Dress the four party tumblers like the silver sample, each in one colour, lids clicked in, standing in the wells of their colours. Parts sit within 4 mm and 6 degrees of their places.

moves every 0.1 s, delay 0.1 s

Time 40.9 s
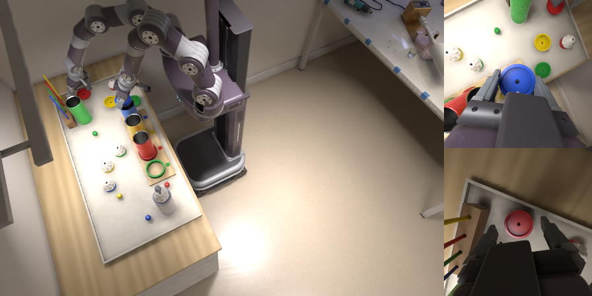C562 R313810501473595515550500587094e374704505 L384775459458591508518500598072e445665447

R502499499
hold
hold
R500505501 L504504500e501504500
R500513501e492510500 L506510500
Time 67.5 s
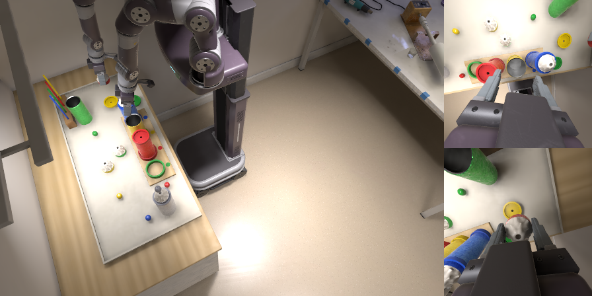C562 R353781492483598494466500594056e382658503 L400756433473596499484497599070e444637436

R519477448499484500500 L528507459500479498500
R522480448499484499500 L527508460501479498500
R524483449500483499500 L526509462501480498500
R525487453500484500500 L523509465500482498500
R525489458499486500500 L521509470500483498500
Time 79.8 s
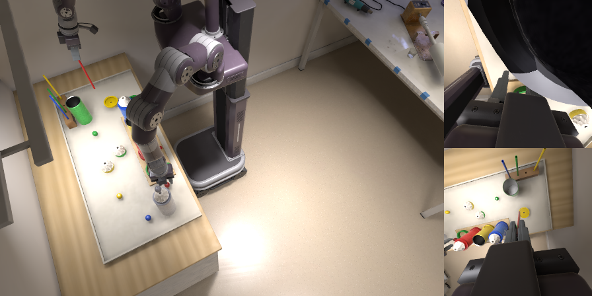C562 R350730478480597490456500590007e399619503 L436811373500600500402500479039e442685380

R550475480500486499500
R548475476500485499500
R546476471500484499500
R545477467500482499500
R542479464500481499500
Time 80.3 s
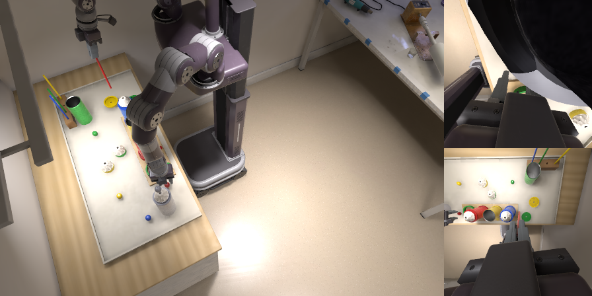C562 R375717467483598486436499577007e419609505 L436811373500600500402500479039e442685380

R539480460500481499500
R537482456500482499500
R534484454500483499500
R531487451499483499500
R529490449499484499500
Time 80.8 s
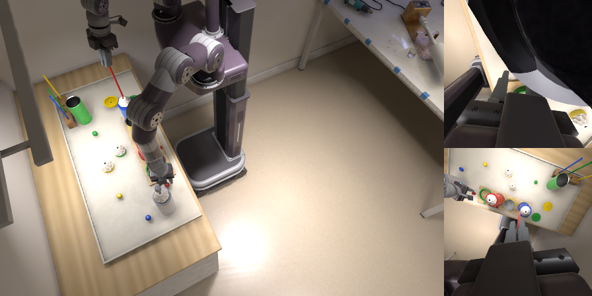C562 R395707446488598483415498552007e429607503 L436811373500600500402500479039e442685380

R526494447499486499500
R523499446499488499500
R520506450499490499500
R516513458499493499500
R511518470499495500500
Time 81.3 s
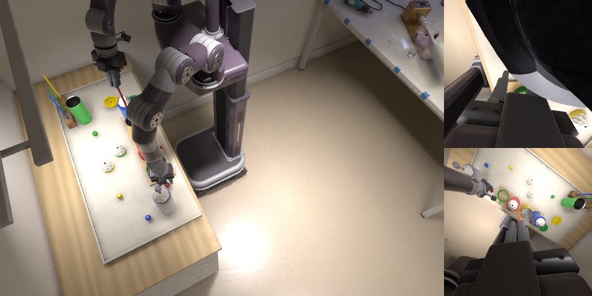C562 R407706420493598481405499531007e429613487 L436811373500600500402500479039e442685380

R506521483499497500500
R503519492
R501515497
R501510500
R501505501
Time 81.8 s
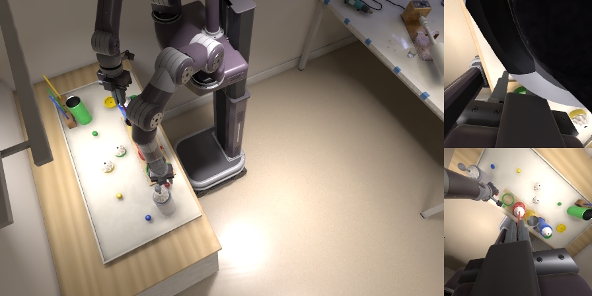C562 R410715410494598480404499527007e428620477 L436811373500600500402500479039e442685380

hold
hold
hold
R500500502
hold
hold
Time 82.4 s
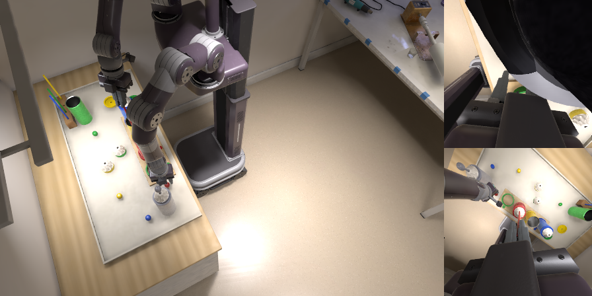C562 R410717410494598480404500527007e428620476 L436811373500600500402500479039e442685380

hold
hold
hold
R500499502
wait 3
R503501507
R506503511
R505505509
R503506505
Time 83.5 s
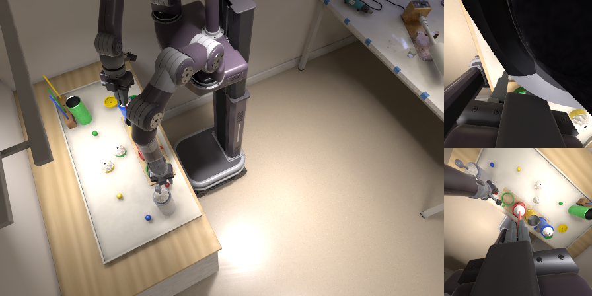C562 R411718413494598480404500527007e428620477 L436811372500600500402500479039e442685380

R501508502
R500509501
R500506501
hold
hold
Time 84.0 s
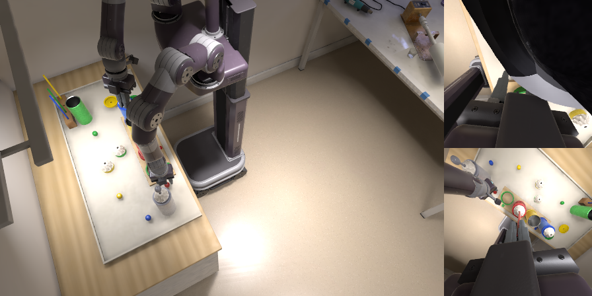C562 R412722413494598480404500527007e428621476 L436811372500600500402500479039e442685380

hold
R500509502
R500522502
R500534501
R501541501
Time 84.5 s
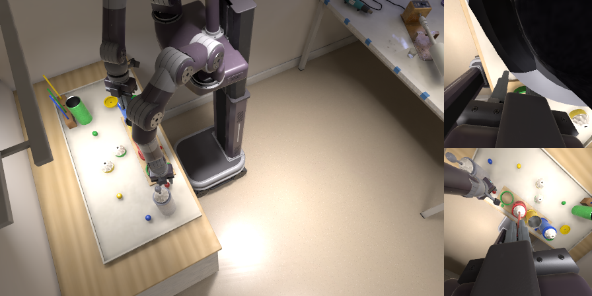C562 R412728413494598480404500527007e427623474 L436811373500600500402500479039e442685380

R501546501
R501548502
R501548502
R501546502499499500500
R500540502
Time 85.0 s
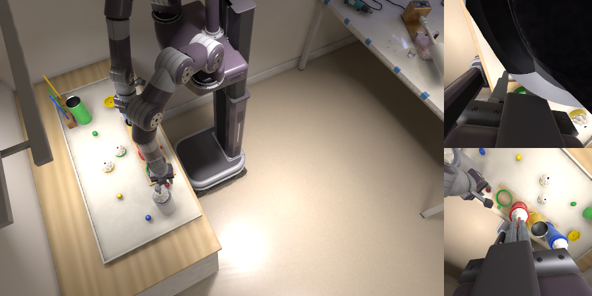C562 R412753412494598480404499527007e424636462 L436811372500600500402500479039e442685380

R500531502499500500500
R501522502
R501515502
R501508502
hold
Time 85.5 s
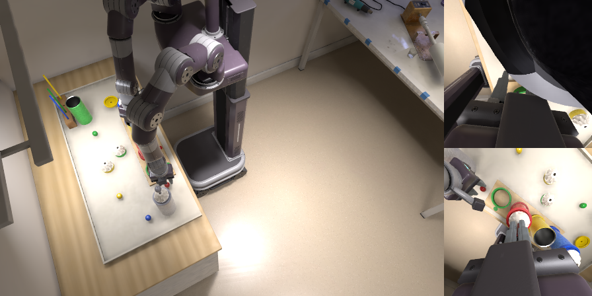C562 R412767413494598480404500526007e422648456 L436811372500600500402500479039e442685380

hold
R500499501500500500518
hold
hold
hold
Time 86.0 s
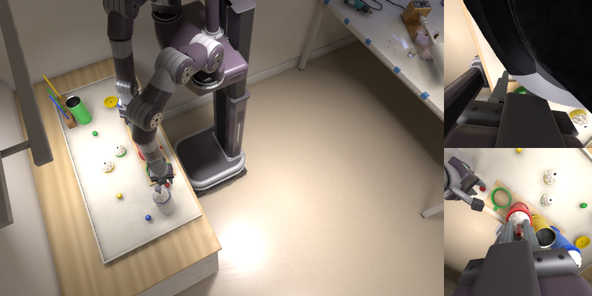C562 R411767413494598480404500526025e422649455 L436811372500600500402500479039e442685380

R501496502
R501483502
R500470502
R498467504500501500500
R495470508500502500500
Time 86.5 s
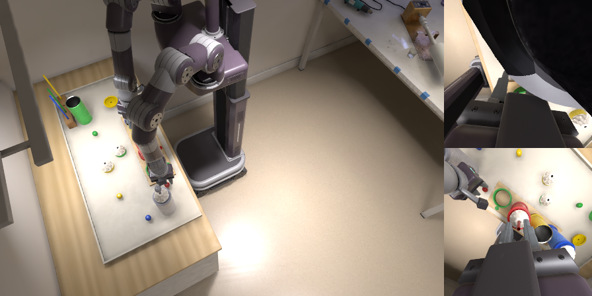C562 R411759413494598480404500526025e423644458 L436811372500600500402500479039e442685380

R488474517499504500500
R481479526499507500500
R473486536499510500500
R467492544499512501500
R464499547499514501500
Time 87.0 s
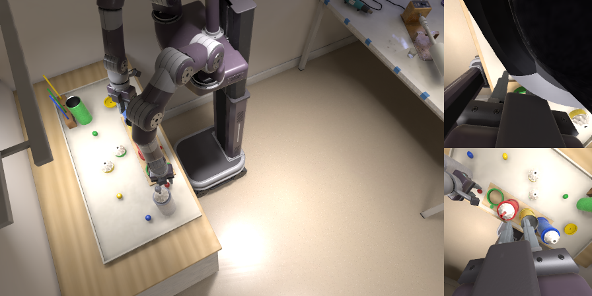C562 R402748425492597479407500538025e420632468 L436811373500600500402500479039e442685380

R465505547499515501540
R467509543499514501540
R470510539499513501540
R469512538499514501529
R466516542499515501500
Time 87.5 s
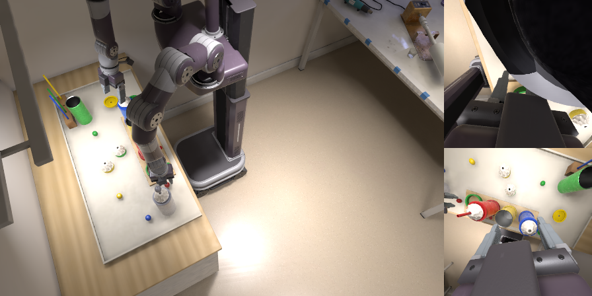C562 R385752446485597479419501559093e408631477 L436811372500600500402500479039e442685380

R465522544499516502500
R466526545499516502500
R468529544499516502500
R470531541499516502500
R472535538500515502500
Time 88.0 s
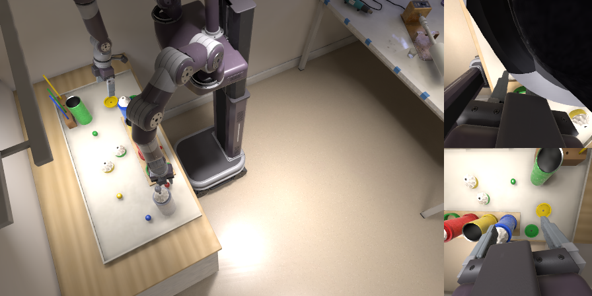C562 R368764467478596482439501579094e392640485 L436811373500600500402500479039e442685380

R473539537500514502500
R476543534500513502500
R479546530500511501500
R483549524500509501500
R487552520500507502500
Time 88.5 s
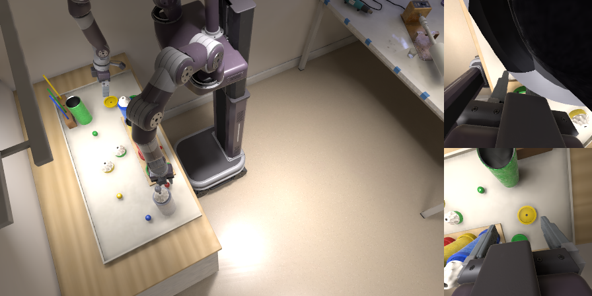C562 R354786483473595487458501591094e376660493 L436811373500600500402500479039e442685380

R491550515500505502500
R496542509500503501500
R499531504
R501521502
R501512501
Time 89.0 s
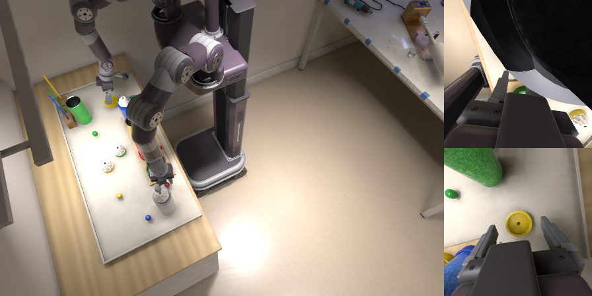C562 R351808488471595489464500593094e370683497 L436811373500600500402500479039e442685380

R501506501
hold
hold
R501500500
hold
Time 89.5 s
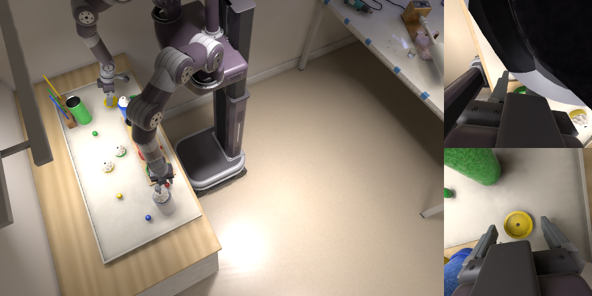C562 R351810488471595489464500593094e370686497 L436811373500600500402500479039e442685380

hold
R500499501
hold
hold
hold
R501499500
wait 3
R500506500
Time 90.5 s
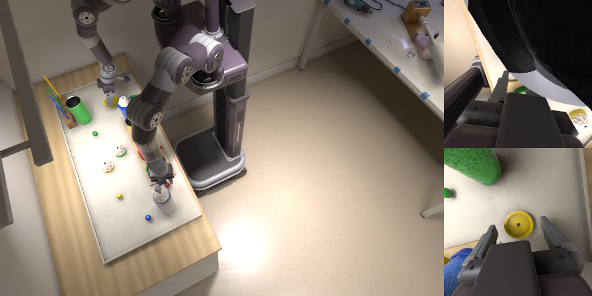C562 R351810488471595489463500593094e370686496 L436811373500600500402500479039e442685380

R501513499
R501518500
R501519501
R501516501
R501510501
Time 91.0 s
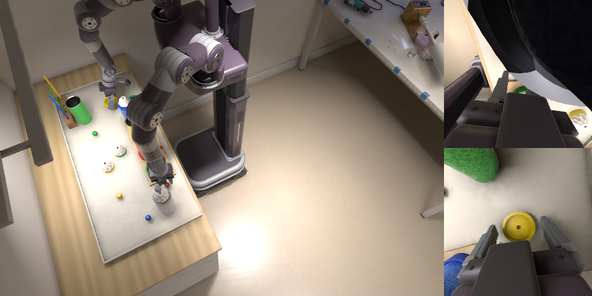C562 R351818488471595489463500593094e371693496 L436811373500600500402500479039e442685380

R500504500
hold
hold
R501499501
R501499501500500500460
R501500501500500500460
